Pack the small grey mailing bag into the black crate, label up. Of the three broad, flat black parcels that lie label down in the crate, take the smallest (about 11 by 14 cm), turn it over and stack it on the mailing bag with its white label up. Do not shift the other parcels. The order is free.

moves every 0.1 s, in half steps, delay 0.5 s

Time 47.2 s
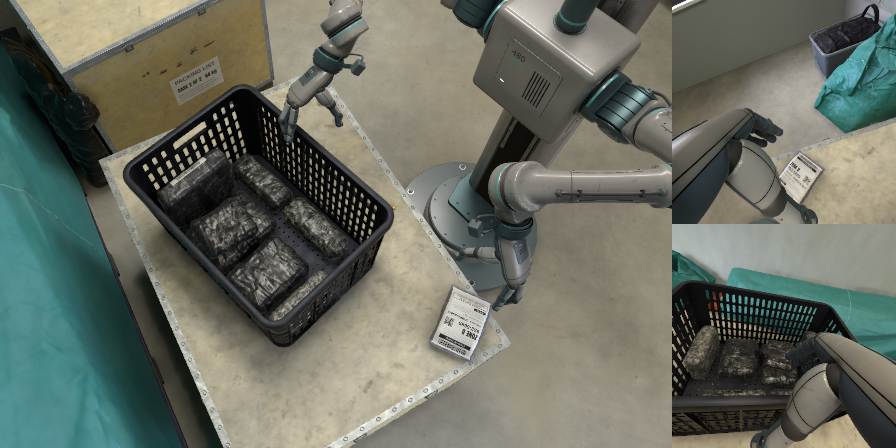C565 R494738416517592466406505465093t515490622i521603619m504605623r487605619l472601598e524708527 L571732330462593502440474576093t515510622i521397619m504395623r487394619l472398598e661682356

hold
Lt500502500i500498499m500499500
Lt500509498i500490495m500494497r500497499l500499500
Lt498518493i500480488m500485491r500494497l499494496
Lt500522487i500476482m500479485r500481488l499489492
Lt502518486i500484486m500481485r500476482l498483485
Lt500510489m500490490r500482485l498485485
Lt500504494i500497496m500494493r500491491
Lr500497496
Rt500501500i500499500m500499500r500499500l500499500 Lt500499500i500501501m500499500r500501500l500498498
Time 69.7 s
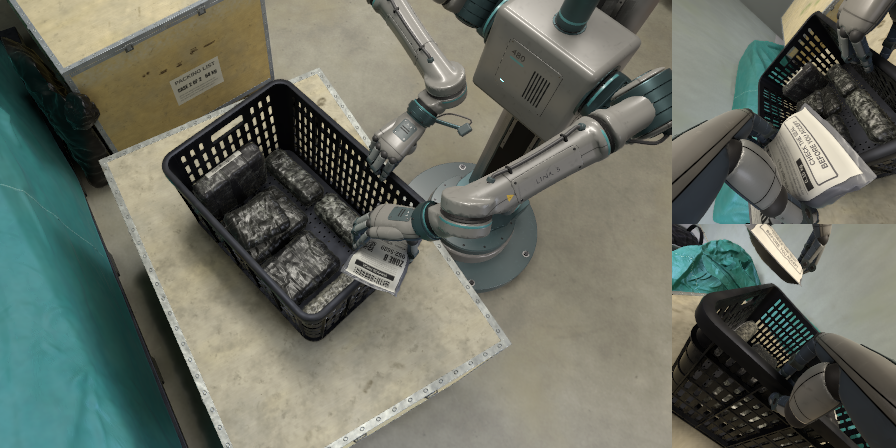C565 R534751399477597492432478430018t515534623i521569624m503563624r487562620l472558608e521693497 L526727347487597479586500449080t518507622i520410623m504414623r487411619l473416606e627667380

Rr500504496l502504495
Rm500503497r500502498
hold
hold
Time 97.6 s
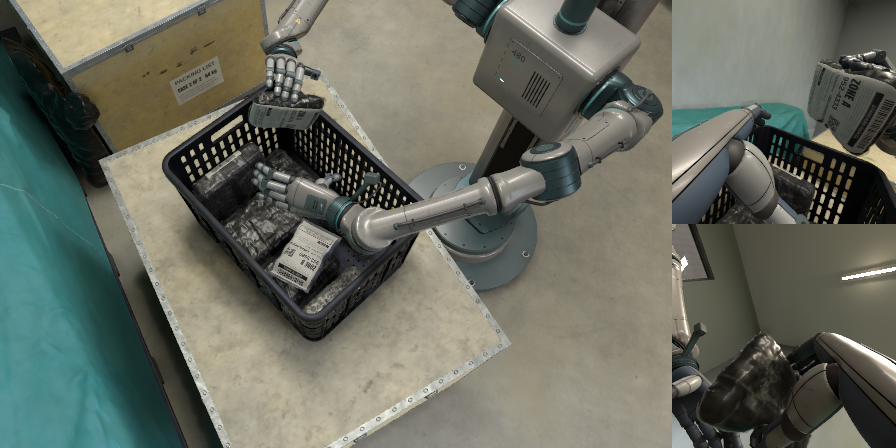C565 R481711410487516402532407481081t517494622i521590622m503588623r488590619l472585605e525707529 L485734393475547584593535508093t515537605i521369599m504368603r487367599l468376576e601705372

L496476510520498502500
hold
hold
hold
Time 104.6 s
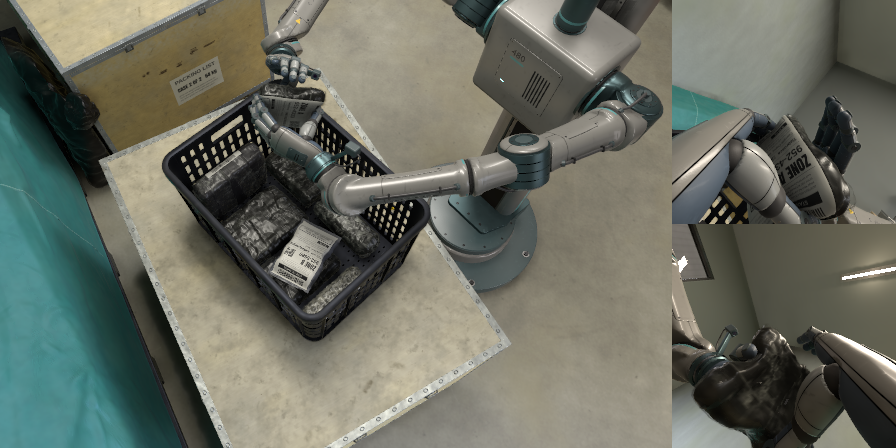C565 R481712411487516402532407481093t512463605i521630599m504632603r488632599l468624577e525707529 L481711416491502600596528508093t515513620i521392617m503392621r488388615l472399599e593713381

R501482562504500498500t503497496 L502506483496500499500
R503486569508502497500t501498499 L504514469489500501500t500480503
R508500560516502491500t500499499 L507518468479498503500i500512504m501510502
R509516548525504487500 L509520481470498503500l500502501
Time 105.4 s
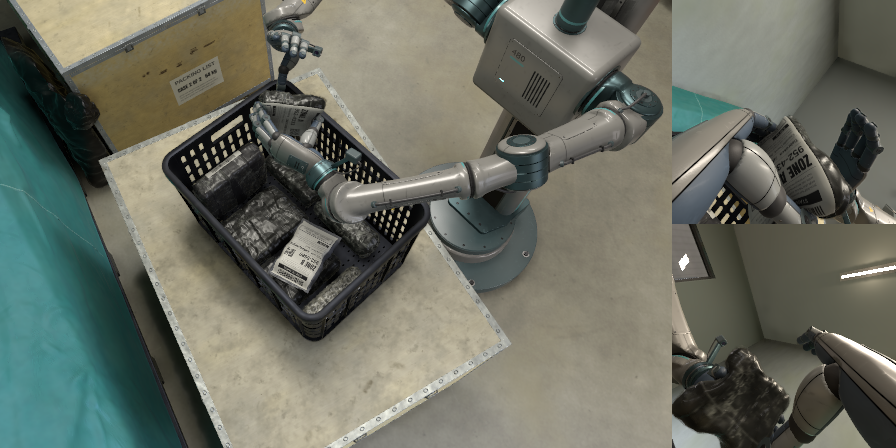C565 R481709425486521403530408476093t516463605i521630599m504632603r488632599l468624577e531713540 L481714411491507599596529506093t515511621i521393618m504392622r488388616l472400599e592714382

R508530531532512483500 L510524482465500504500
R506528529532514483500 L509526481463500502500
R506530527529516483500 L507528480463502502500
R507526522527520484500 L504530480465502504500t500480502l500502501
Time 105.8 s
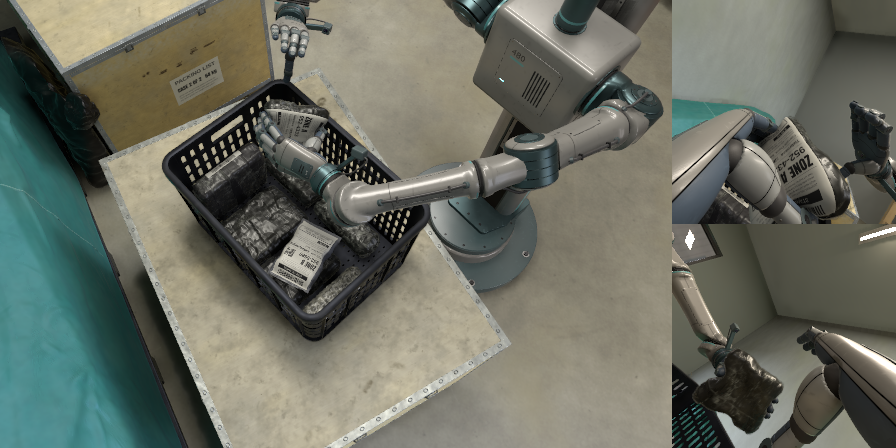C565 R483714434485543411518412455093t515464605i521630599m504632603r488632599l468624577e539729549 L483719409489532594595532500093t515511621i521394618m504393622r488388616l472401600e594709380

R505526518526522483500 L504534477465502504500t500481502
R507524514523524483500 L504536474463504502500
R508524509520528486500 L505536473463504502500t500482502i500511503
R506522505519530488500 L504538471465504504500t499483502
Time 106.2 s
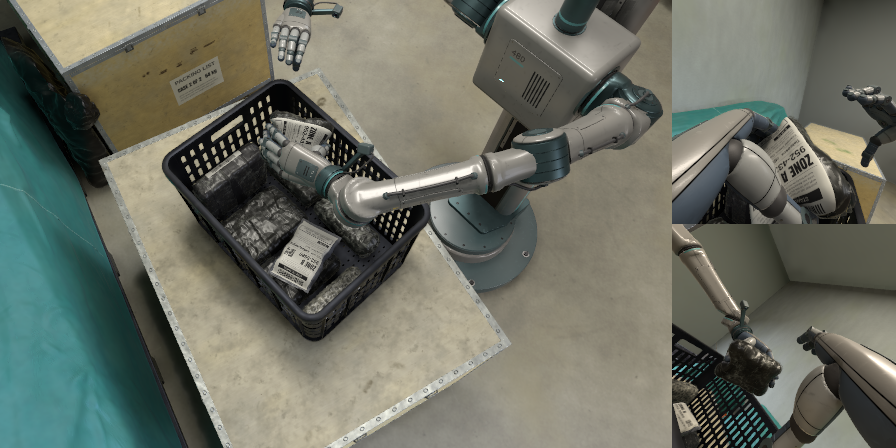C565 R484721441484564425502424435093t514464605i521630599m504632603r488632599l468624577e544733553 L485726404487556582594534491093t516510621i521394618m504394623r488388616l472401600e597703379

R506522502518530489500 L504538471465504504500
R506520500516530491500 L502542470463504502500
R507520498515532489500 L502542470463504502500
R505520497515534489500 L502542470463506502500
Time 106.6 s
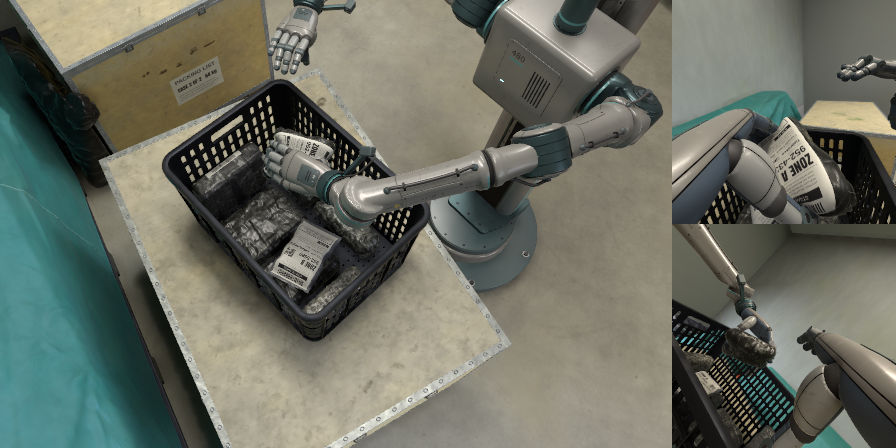C565 R486728445481579441481438424093t514464605i521630599m504632603r488632599l468624577e548732556 L486735398488576564592532480093t516510622i521395618m504394623r488389616l472402600e597701380

R505518497514532491500 L504542469463506502500
R505518497514532491500 L502544467463504502500
R504514498512528492500 L501544469463504502500
R501510499508520494500 L501544469463506502500
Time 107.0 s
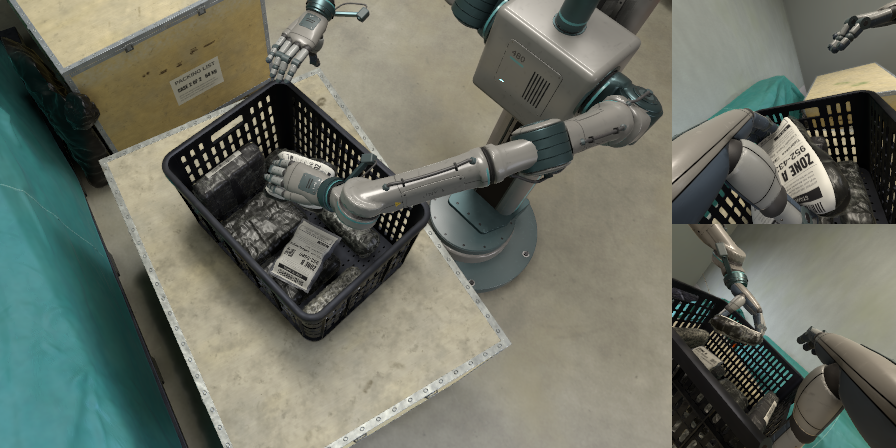C565 R487733446476587457458451423093t514464605i521630599m504632603r488632599l468624577e550729557 L486744391487590542591528469093t516510622i521395618m504394623r488389616l472402600e596700381

R501506499503512497500 L501542469466506502500e495494517
L502544470466504502500
L504544469463504502500t499483502
L504544471463506502500
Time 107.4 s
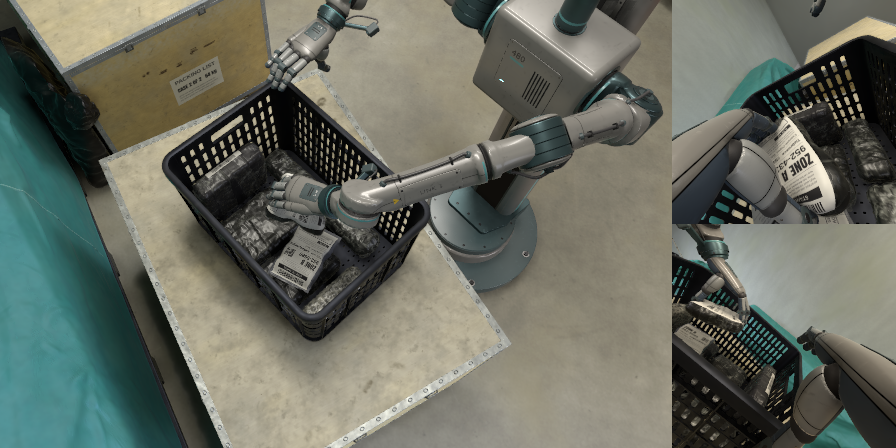C565 R488737446474593473437463432093t514464605i521630599m504632603r488632599l468624577e546726555 L487754383486598517589520459093t516510622i521395618m504394623r488389616l472402600e596699383

L501538474469504502500
L500528482479502500500
L502514491489502501500
hold
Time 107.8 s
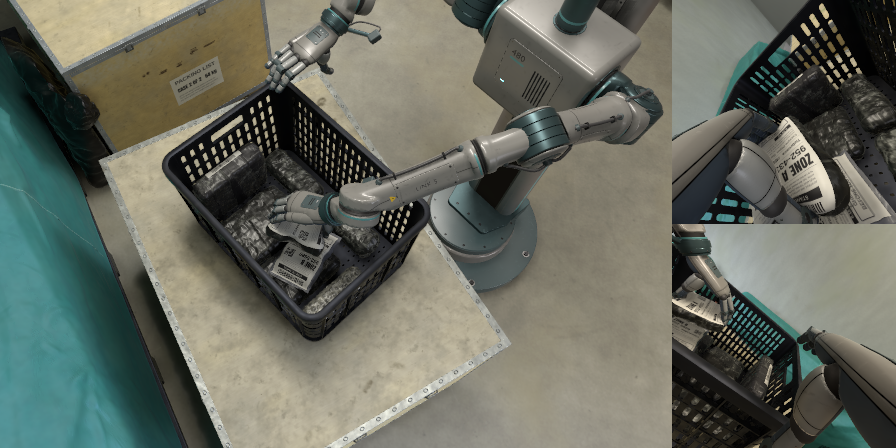C565 R488738446474594477432465436093t514464605i521630599m504632603r488632599l468624577e544725554 L487765375484598491587509452093t516510622i521395618m504394623r488389616l472402600e594698386

L501498499
hold
hold
hold
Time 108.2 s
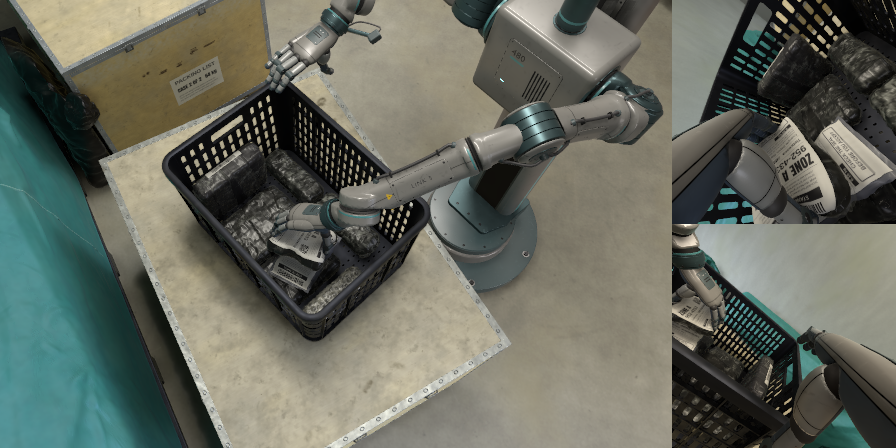C565 R488738446474594477432465436093t514464605i521630599m504632603r488632599l468624577e544725554 L487772369483595472586500448093t516510622i521395618m504394623r488389616l472402600e593699388

hold
hold
hold
hold
hold
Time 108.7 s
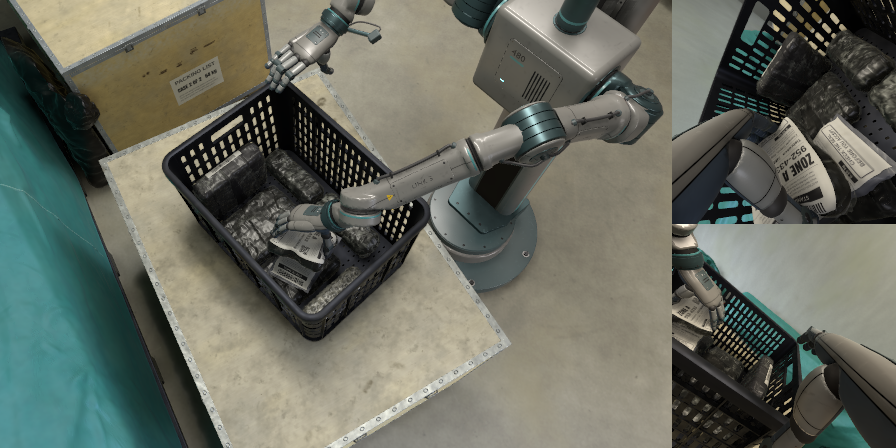C565 R488738446474594477432465436093t514464605i521630599m504632603r488632599l468624577e544725554 L487772369482594472585500448093t516510622i522395618m504394623r488389616l472402600e593698388

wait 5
Lt499483502
hold
hold
hold
Lm500508501
hold
hold
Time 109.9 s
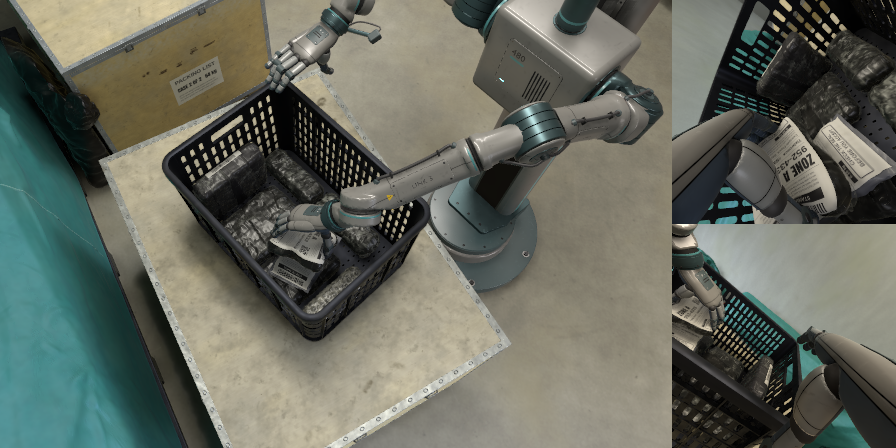C565 R488738446474594477432465436093t514464605i521630599m504632603r488632599l468624577e544725554 L487772369482594472585500448093t517510622i521395618m504394623r488389616l472402600e593698388

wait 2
Rt501508506i500490509m500490509r500489510l503493510 L500512500
Rt501511510i500488511m500488511r500488511l503491511 L499528501
Rt500513509i500489510m500488510r500489510l503492510 L499534501
Rt500510506i500488509m500488509r500488509l501490509 L500532500
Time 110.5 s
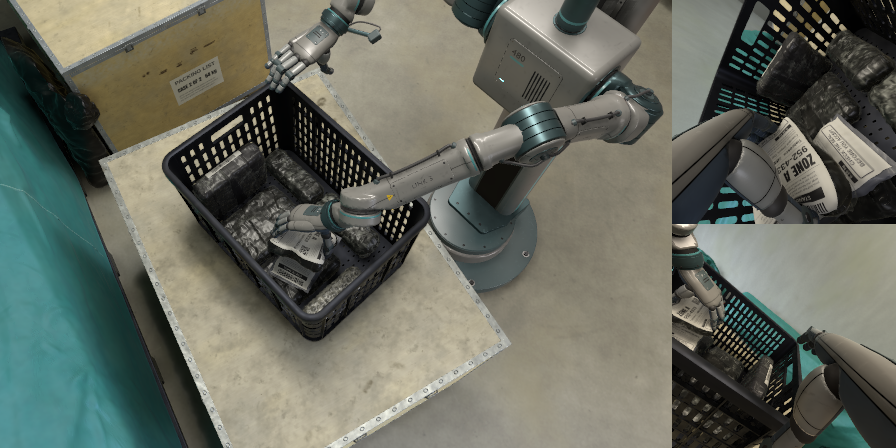C565 R488738446474594477432465436093t514464605i521630599m504632603r488632599l468624577e544725554 L487772369482594472585500448093t517510622i521395618m504394623r488389616l472402600e593698388

Rt500511505i500487508m500487508r500487508l501490509 L500532500
Ri501486508m500488508r500486508l500489508 L500532500
Ri500488506m500488505r500487505l500490507 L501532501m500509501
Rt500502501i500490504m500488502r500489502l500491506 L501532501l500501501
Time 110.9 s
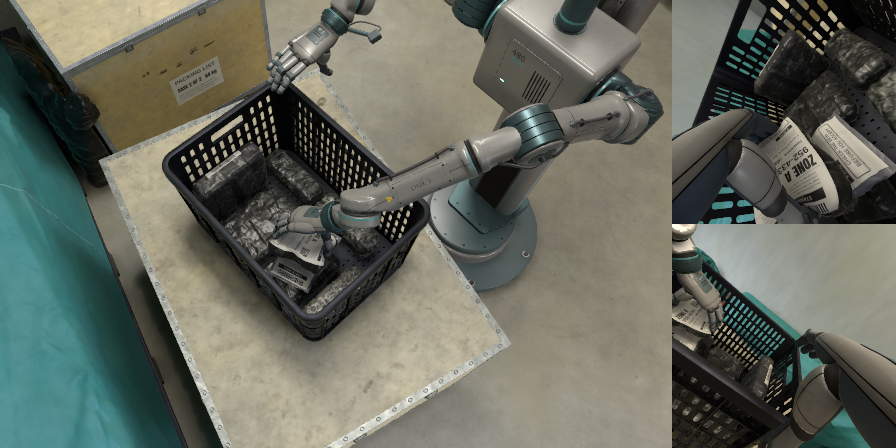C565 R488738446474594477432465436093t515469610i521623606m504624610r488624607l470618584e544725554 L487775369483594472585500448093t517510622i521395618m504394623r488389616l472402600e593700388

Rt500502501i500491503m500488500r500487500l500492504 L500526503
Rt500507502i500493502m500489500r500489500l500494503
Rt500511502m500488500r500488500l500493503 Lt500482502
Rt500512501i500490501m500488500r500488500l500499501 L501516501
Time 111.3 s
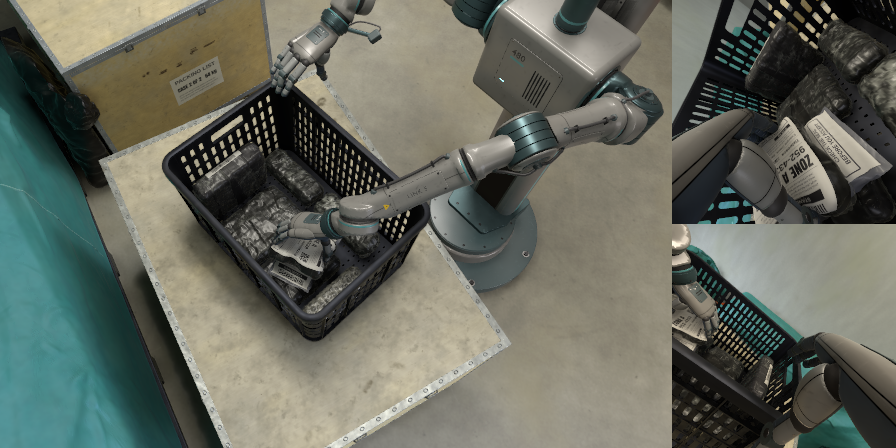C565 R488738446474594477432465436093t515483619i521607617m504609621r488609617l472606595e544725554 L487782369482594472585500448093t517510622i521394618m504394623r488388616l472402600e592705387

Rt500510500i500489501m500488500r500488500l500499500 Lt500481502i500512504
Rt500512500i500489501m500488500r500489500l501493502
R497502497t500512500i500492500m500495500r500495500l501493503
R497504497t500511500i500493500m500495500r500496500l500503499
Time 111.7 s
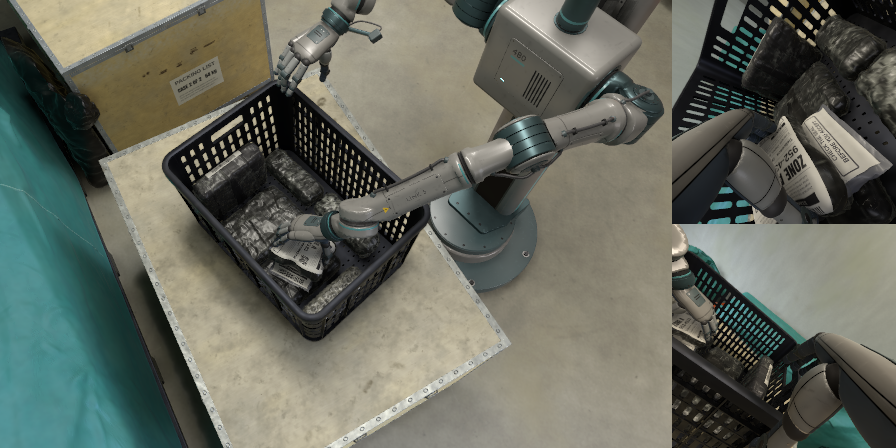C565 R488738446474594477432465436093t515488621i521596621m504595623r488594619l472596601e544725554 L487784369482594472586501448093t516510621i520394618m504394623r488388616l472402600e591707387

R496504499501500499500t500510500i500495500m500498500l500501500 Lt500483502
Rt500510500i500496500r500499500l500491502
Rt500501500m500499500l500486504 Lt500484502i501511503
Rt500505499i500494500m500497499
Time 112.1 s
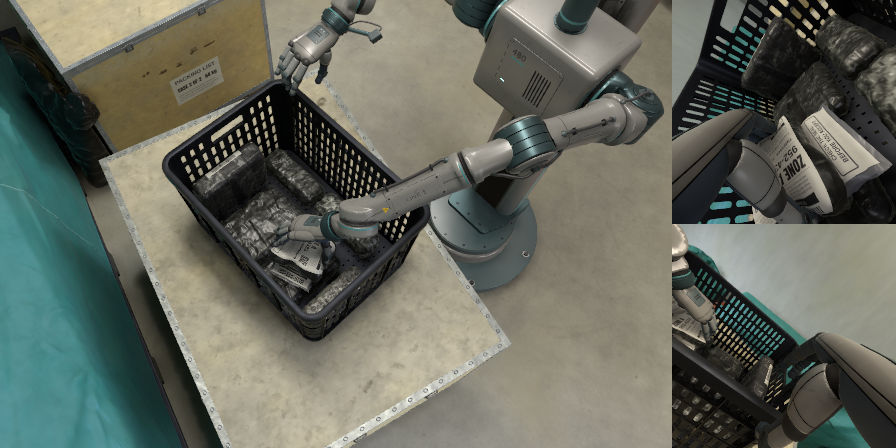C565 R488738446474594477432465436065t515502622i521584623m504580623r488579620l472592603e544725554 L487785369482594472586501448093t516510621i520393618m504394623r488388616l472402600e591707387

Rt499502500i500499500m500500499l500499500
Rm500501500l500499500 Lt500483502
Rt500498500i500501500l500499500 Lt500482502i501512504
Rt501505499i500497500m500498500 Lt500483503i501511504m501508501r500501500l501500500
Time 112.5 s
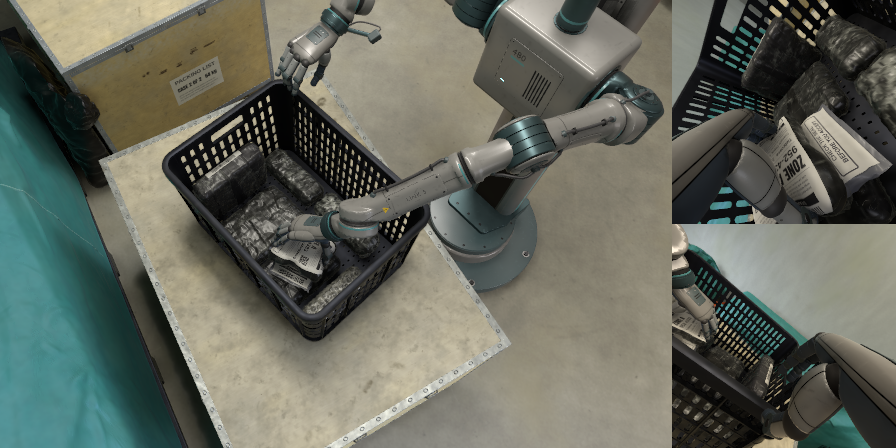C565 R488739446474594477432466436046t515515622i521577623m504575623r488576620l472588605e544725553 L487785369482594472585501448093t516510621i520394618m504394623r488388616l472402600e591707387

Rt500502500i500499500m500501500 Lt499498502i501499499m500496496r500493496l499491494
Rt500507499i500498500m500499500 Lt499517494i501482489m500485490r500489492l497479483
Rt500499500i500503500m500501500 Lt500523485i501476482m500478483r500482486l497478480
Lt501519485i501483485m500482486r500486488
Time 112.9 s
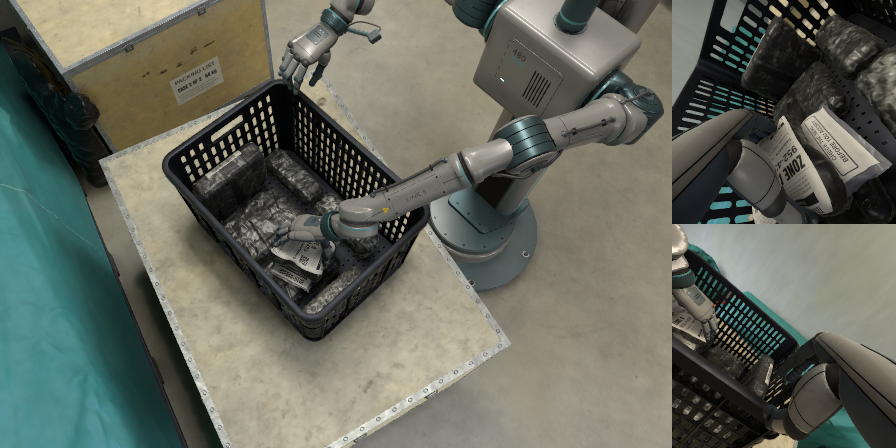C565 R488739446474594477432466436041t515518622i521574623m504575622r488576620l472579607e544725553 L487785369482594472586501448093t516510621i520394618m504394623r488388616l472402600e591707387

Rt500497501i500502500 Lt501512484i500490488m500490491
Lt502505489i500498495m500495495r500496496l499497495
Lt502503493i500500499
L500506503500500500500t504503494
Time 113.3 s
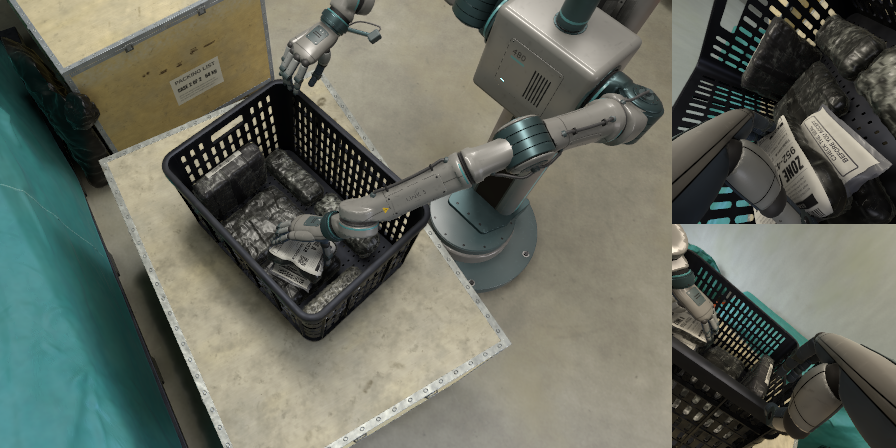C565 R488739446474594477432466436038t515521622i521573623m504575623r488576620l472578607e544725553 L487785369482594472586501448093t513519620i520386614m504387618r488382612l471392594e591707387

Lt506504493l500499500
Lt507504493l501501501
L500504500t508505493l500500501
Lt509505493l500499499
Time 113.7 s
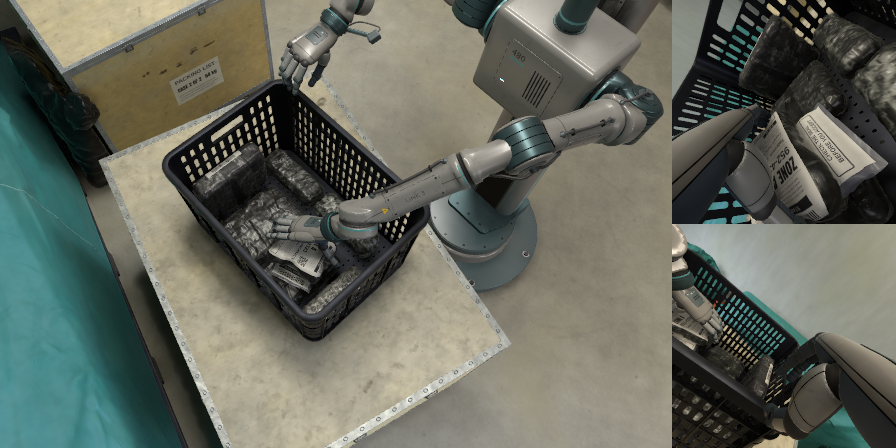C565 R488739446474594477432466436041t515520622i521575623m504575623r488576620l472578607e544725553 L487786369482594471585500448093t511537605i521368598m504369604r488368600l468378579e591707387

Lt509505492
L500498503
L500480503t508505492
R500500500 L500462503t508505492
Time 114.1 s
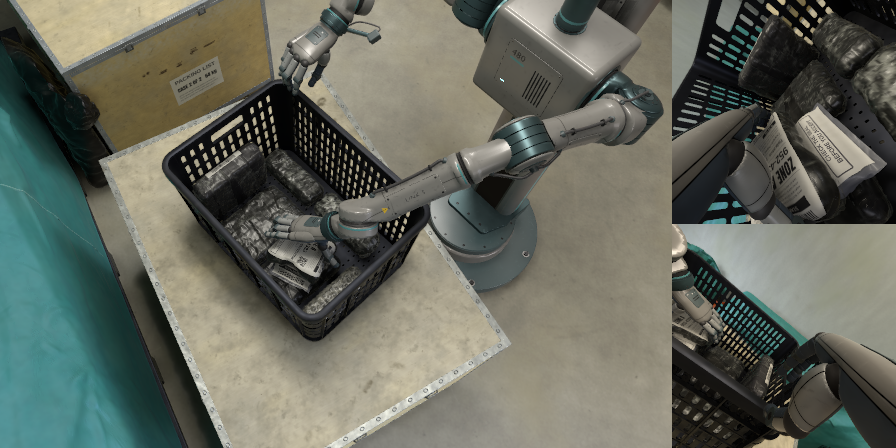C565 R488739446474594477432466436041t515520622i521575623m504575623r488576620l472578607e544725553 L487786369483594471585500448093t510536605i521369599m504368602r488367599l468377577e591707387

L500454500t503504495
L500460500t499502498
L500480500t498501499
L500496500
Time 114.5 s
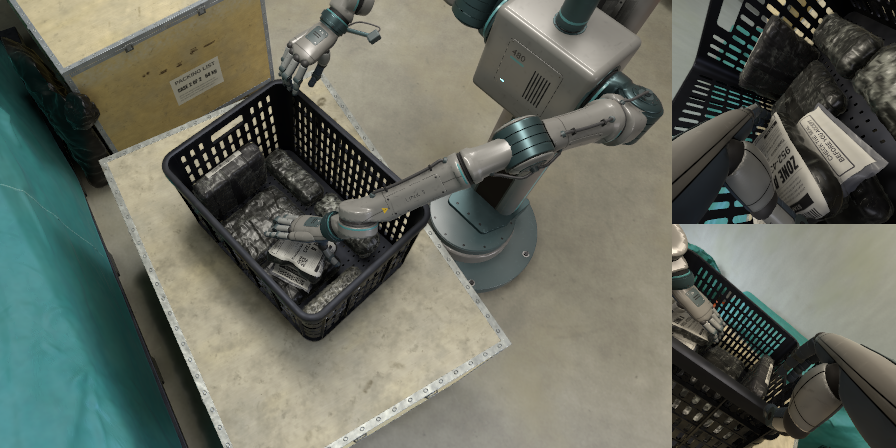C565 R488739446474594477432466436041t515520622i521575623m504575623r488576620l472578607e544725553 L487785369483594471585500448093t514536605i521369599m504368602r488367599l468376576e591707387

hold
hold
Rt500502499r500498500l500498500 L508472494499502499500t500492506i500509508m500508508r500509508l502506508
Rt500507499i500497500m500499500 L518442489497504497500t500490509i500513511m500512511r500512511l503509512
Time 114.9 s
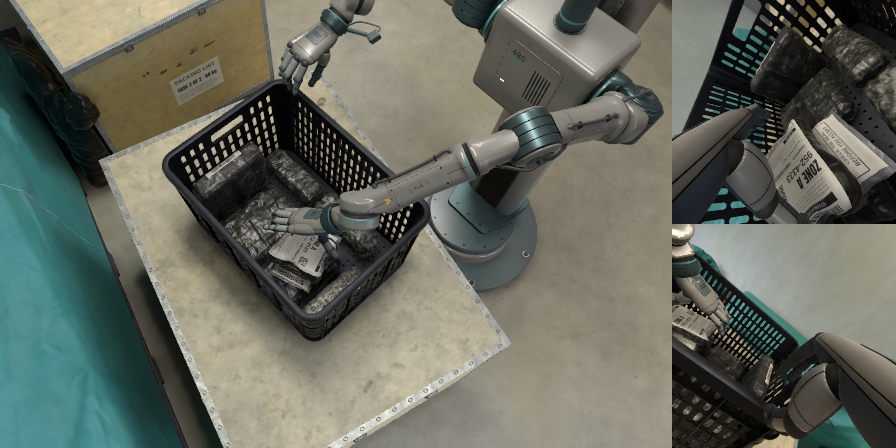C565 R488739446474594477432466436041t515520622i521575623m504575623r488576620l472578607e544725553 L487776369482594471585500448093t516537605i521369599m504368602r488367599l468376576e592701388

Rt500502500i500498500m500498500 L529420483496508496500t500488509i500513510m500512510r500512510l503509511
Rt500505499i500498500m500499500 L541410478497510495500t500490506i500512509m500512509r500512509l502509509
Rt500498500m500499500 L546408472497510495500t500489505i500511508m500512508r500513508l501511509
L550410467495512493500t500491504i500511507m500512507r500512508l500511509
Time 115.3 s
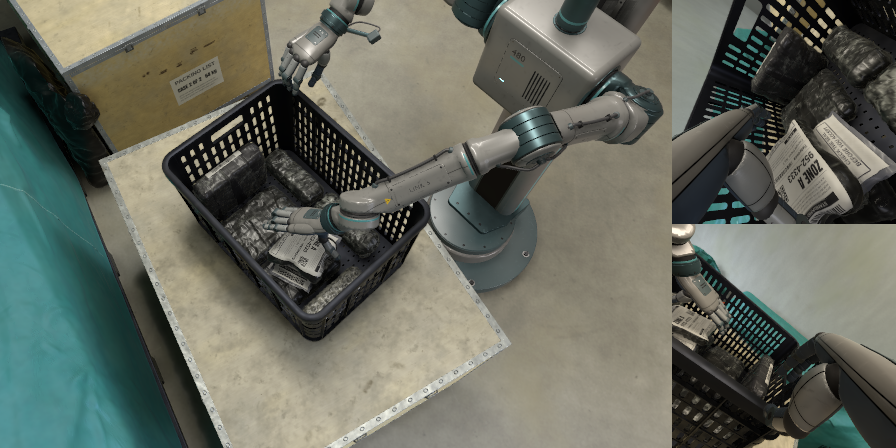C565 R488739446474594477432466436041t515520622i521575623m504575623r488576620l472577607e544725553 L487776369483594471585500448093t515537605i521369599m504368603r488367599l468376576e592701388

Rt500497501 L559420461500514494500t500494503i500512506m500512505r500511506l500510508e544454486
Ri500501500 L567434452503514497500t500497501i500512505m500511503r500511503l500509506e551462473
L573454442506514500500t500497501i500510504m500510502r500513501l501509505
R501502499 L580474434510516504500t500493502i500507502m500512501r500512500l501508504
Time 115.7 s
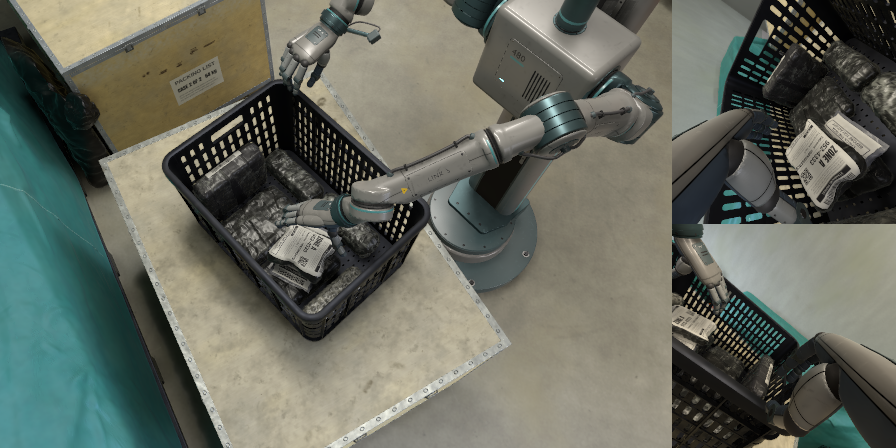C565 R488739446474594477432466436034t515525621i521573623m504574622r488574620l472576607e544725553 L494758365484594469582496443093t515523615i521386612m504383616r488383612l471387590e598689386

R501516499 L577496437512514505500t500491502i500507502m500513500r500511500l501509504
R499532499 L566514444510512504500t500489501i500510502m500512500r500511500l500510504
R497540500 L539532468506508502500t500492501m500512500r500511500l500510503
R499540501 L515544486t500487500i500511500m500512500r500511500l500511503
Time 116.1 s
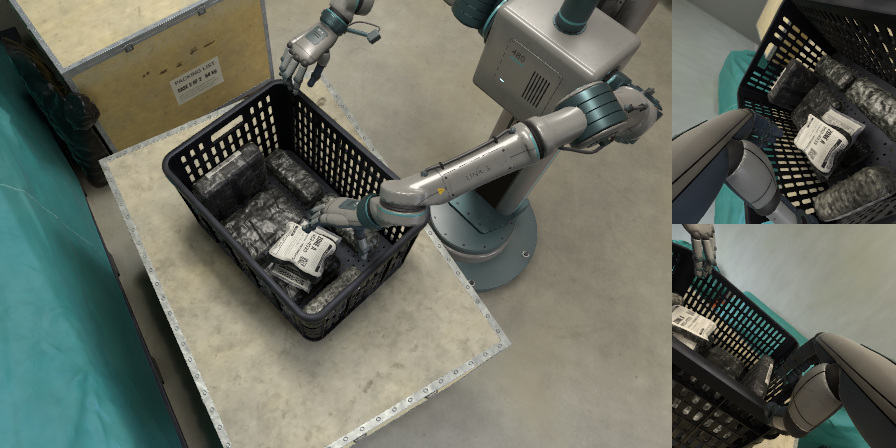C565 R488739446474594477432466436037t515522622i521573623m504573622r488574620l472576607e544725553 L508742355483594470576493435093t515515620i521400620m504398622r488398620l471401600e609679382

R499538501 L504546498t500488500i500511500m500512500r500511500l500510502
R500534500 L500540500t500489500i500509500m500505500r500505500
R500520500 L500524500t500489500m500504500r500505500
R500506500 Lt500489500i500505500l500502500
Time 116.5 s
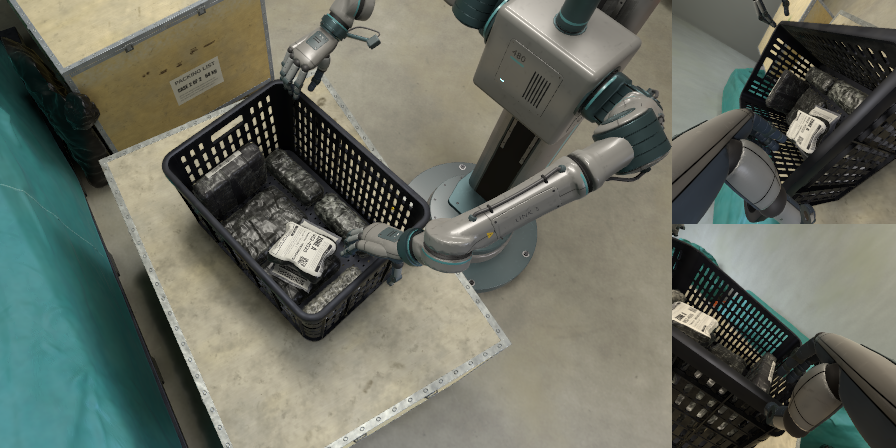C565 R488743446474594477432466436037t515522622i521573623m504573622r488574620l472576607e545725554 L523742343477595479569501428077t515504622i521411623m504413623r488413620l472412605e622678370

L500500500t500489500
Lt500497499i500505499m500503499
R500500500 Lt500499500i500501500m500501500
Lt500496499i500503500m500501500
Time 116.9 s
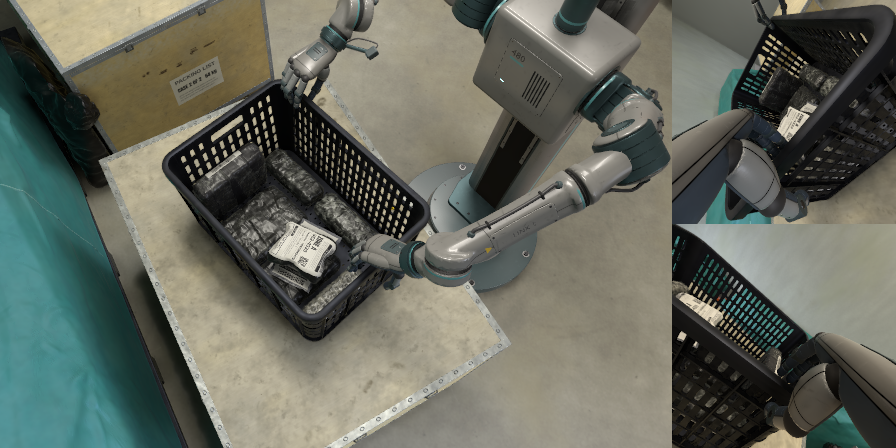C565 R488751446474594477432466436037t515522622i521573623m504573622r488574620l472576607e546726555 L523751342477595480568501427052t515490622i521423623m504425623r488424620l472424607e623681367

Lt501488498i500505500m500502500
R501498501 Lt500497500i500501500m501500500
Lt499502501i500497500m500499500l501502501
hold
Ll501501500
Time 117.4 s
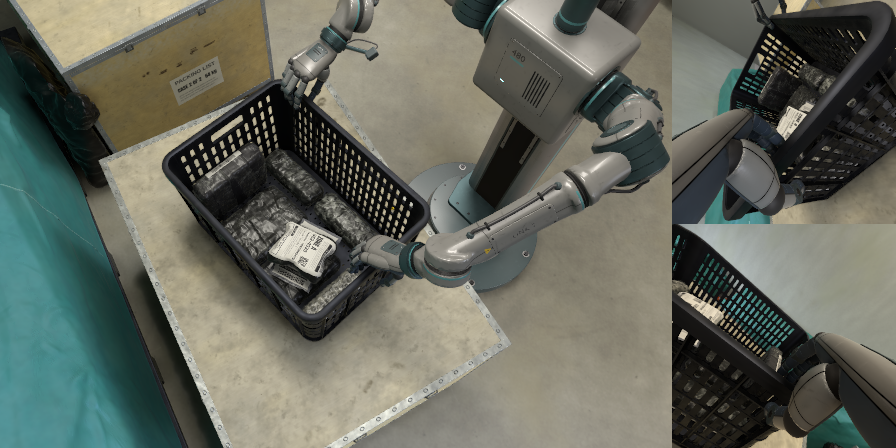C565 R488751446474594477432466436037t515522622i521573623m504573622r488574620l472576607e546726555 L523751342477595479569501427038t515481622i521428623m504428622r488426620l472425607e623681366

Ll500498500
Rt500505500i500496500m500496500r500495500l500490501 Lt500494500i500504500m500505500r500506500l500503500
Lt500494500
Rt500505500i500495500m500496500r500495500 Li500504500r500506500l500504500
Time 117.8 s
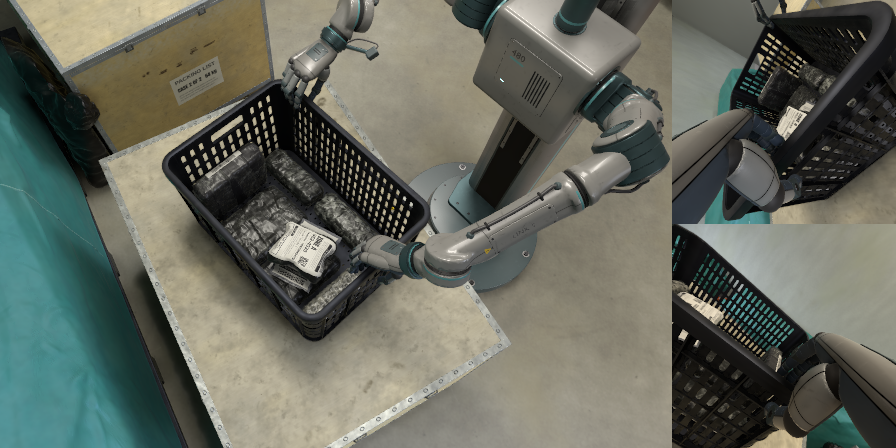C565 R488751446474594477432466436037t515522622i521573623m504573622r488574620l472576607e546726555 L523751342477595479569501427032t516475621i521429623m504428623r488426620l472425607e623681366

Rt500505500i500495500m500496500r500495500l500499500 Lt500495500i500505500m500505500r500506500l500504500
Rt500504500i500495500m500496500r500495500l500492500 Lt500496500r500506500l500505500
Rt500504500i500495500m500496500r500495500l500491499 Lt500496500i500505500m500505500r500506500l500505500
Rt500505500i500495500m500496501r500495500l500491499 Lt500495500i500505500m500505500r500501499l500505500
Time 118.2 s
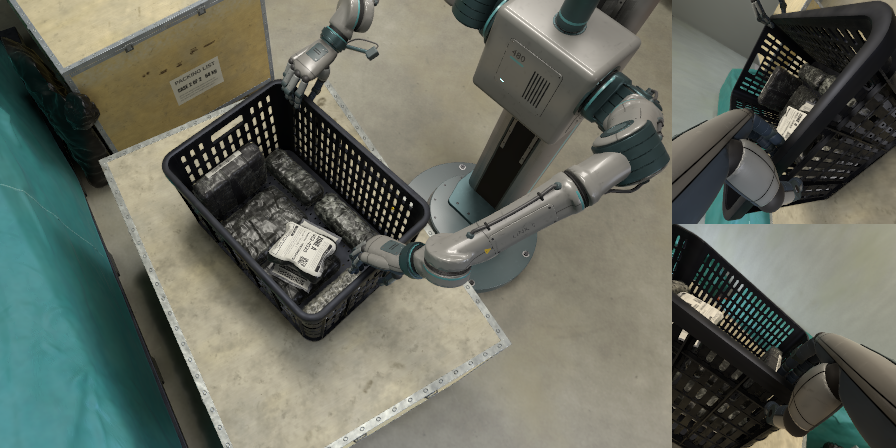C565 R488751446474594477432466436033t515524622i521571623m504571622r488571620l472571608e546726555 L523751342477595479569501427031t515475622i521429623m504430623r488429620l473428608e623681367

Ri500495499m500496500r500495500l501498500 L501500499t500495500i500505499m500501500l500505500
R501502501500500500500t500500499i500495499m500495500r500495500 Lt500495500i500505499m500499500l500505500
Rt500500499i500501500m500495500r500495500 Lt500496500i500499500l500505500
Ri500503500m500495500r500499500 Lt500495500l500501500
